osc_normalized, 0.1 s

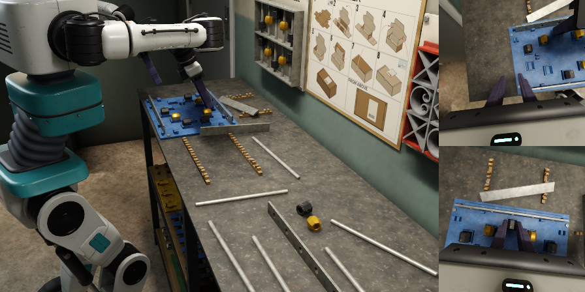R 546 -53 33, 34 -16 -93, -42 -91 0, 26. L 493 181 83, 34 -15 -93, -42 -91 0, 36. Base. Camera -365 -1151 552, 59 68 -43, 75 -67 -2

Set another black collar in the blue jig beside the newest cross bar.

[0.000, 0.000, 0.000, 0.000, 0.000, 0.000, 0.45, 0.000, 0.000, 0.000, 0.000, 0.000, 0.000, 0.44, 0.000, 0.000, 0.000]
